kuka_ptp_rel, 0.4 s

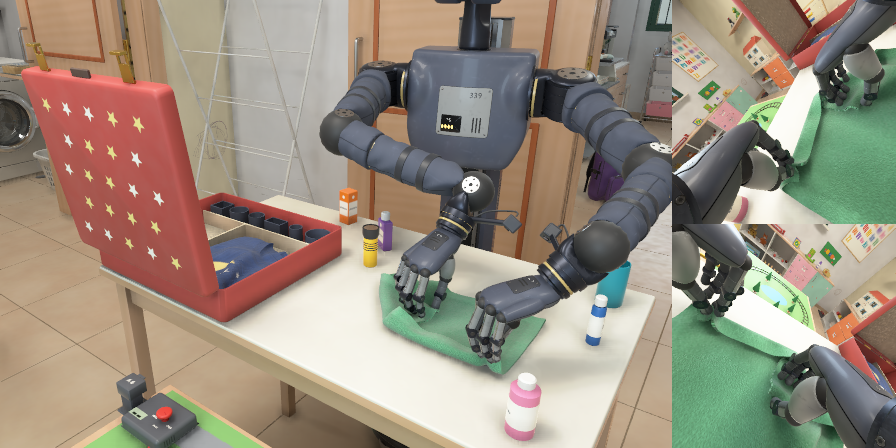R joints 81 -1 -100 74 45 -92 109, 592 50 21, 6 -3 -100, 87 -49 7, 27, tips 15 26 124, 21 68 125, 4 68 125, -12 67 122, -28 69 109. L joints 74 32 -78 51 118 -52 -60, 701 167 38, 10 -18 -98, -45 87 -21, 0, tips 14 -39 125, 21 -52 126, 7 -53 126, -13 -47 121, -28 -49 110. Torso joints 584. Base. Camera 1435 230 533, -85 -36 -38, -39 92 0

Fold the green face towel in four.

R: PTP_REL {A1 0.02, A2 0.13, A3 0.06, A4 -0.45, A5 -0.03, A6 0.37, A7 -0.45}
R: GRIP(14.8)
R: SET_thumb({thumb_x 0.2, thumb_y 4.7, thumb_z 0.1})
R: SET_index({index_x 0.0, index_y -4.7, index_z 0.1})
R: SET_middle({middle_x 0.0, middle_y -5.9, middle_z 0.1})
R: SET_ring({ring_x 0.0, ring_y -7.9, ring_z 0.1})
R: SET_little({little_x -0.2, little_y -5.5, little_z 0.0})
